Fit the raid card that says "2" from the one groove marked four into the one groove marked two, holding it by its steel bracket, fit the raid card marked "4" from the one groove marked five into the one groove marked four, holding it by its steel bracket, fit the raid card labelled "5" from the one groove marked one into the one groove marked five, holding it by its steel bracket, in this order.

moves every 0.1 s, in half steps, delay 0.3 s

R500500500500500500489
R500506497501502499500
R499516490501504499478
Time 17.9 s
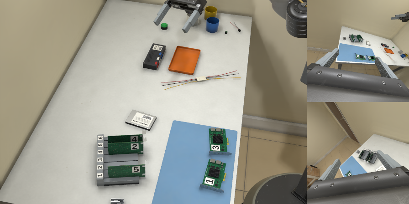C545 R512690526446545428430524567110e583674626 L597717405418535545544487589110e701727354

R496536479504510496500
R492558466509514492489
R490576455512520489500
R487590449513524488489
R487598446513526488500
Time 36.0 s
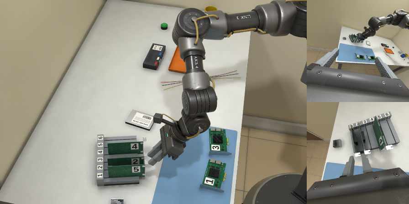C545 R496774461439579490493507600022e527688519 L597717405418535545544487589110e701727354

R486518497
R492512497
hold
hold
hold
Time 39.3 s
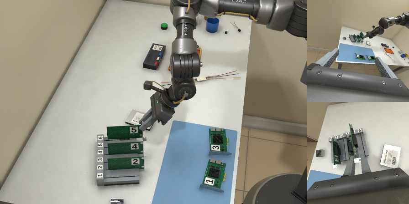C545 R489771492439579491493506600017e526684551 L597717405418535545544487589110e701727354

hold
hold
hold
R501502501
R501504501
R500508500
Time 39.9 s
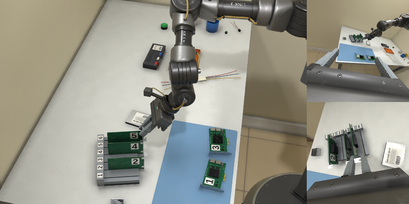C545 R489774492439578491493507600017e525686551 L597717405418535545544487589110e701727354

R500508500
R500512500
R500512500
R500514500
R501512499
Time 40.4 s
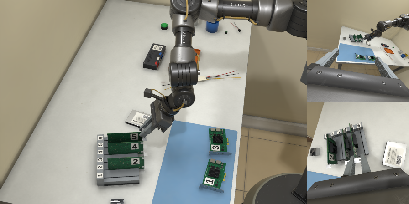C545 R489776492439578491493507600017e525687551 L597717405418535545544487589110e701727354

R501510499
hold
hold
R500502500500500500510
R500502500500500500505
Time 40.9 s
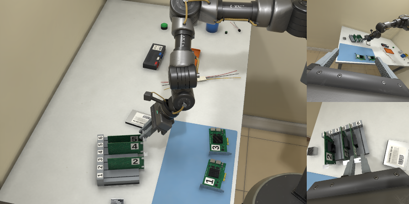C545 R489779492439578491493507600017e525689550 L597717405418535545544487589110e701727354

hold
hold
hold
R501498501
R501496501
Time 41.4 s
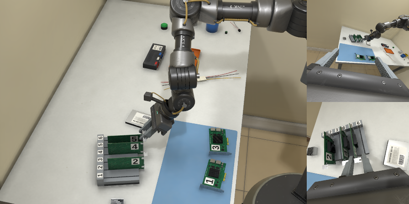C545 R489780492438578491493507600022e525689550 L597717405418535545544487589110e701727354

R507490502
R513482502
R521474502
R527466505
R534454506
R539442507501500499527
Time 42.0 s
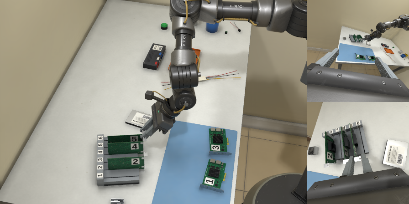C545 R491778492439578491493507600022e525688550 L597717405418535545544487589110e701727354

R542430507e504446493
R544422508500500500540e509424480
R542418507501502501535e510416482
R538424505e515414481
R527442505e514430486
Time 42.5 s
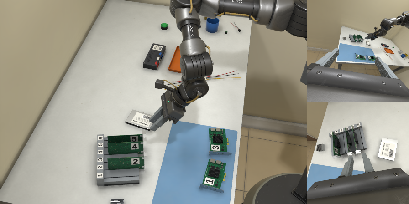C545 R499765493439579490493507600035e526680551 L597717405418535545544487589110e701727354

R515464505e513450490
R508484503e507474493
Re503490497
hold
hold
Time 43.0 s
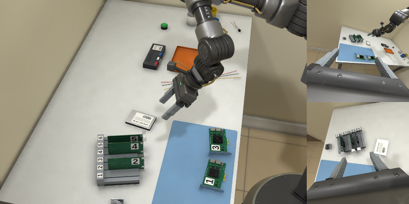C545 R508748495438578491493506600070e529661547 L597717405418535545544487589110e701727354

R500498500
hold
hold
hold
hold
hold
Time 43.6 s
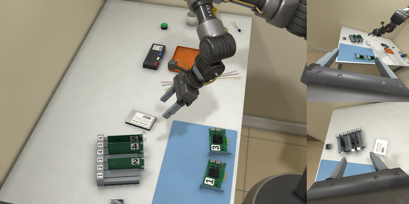C545 R508748495438578491494506600070e530661546 L597717405418535545544487589110e701727354

hold
hold
hold
hold
hold
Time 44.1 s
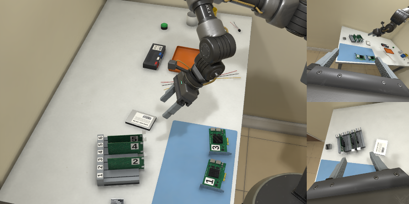C545 R508748495438578491494506600070e529661546 L597717405418535545544487589110e701727354

hold
hold
hold
hold
hold
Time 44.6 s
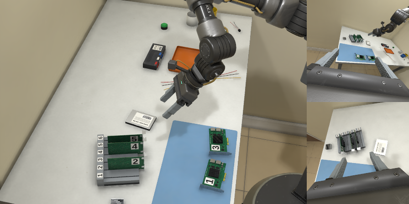C545 R508748495438578491494506600070e529661546 L597717405418535545544487589110e701727354

done
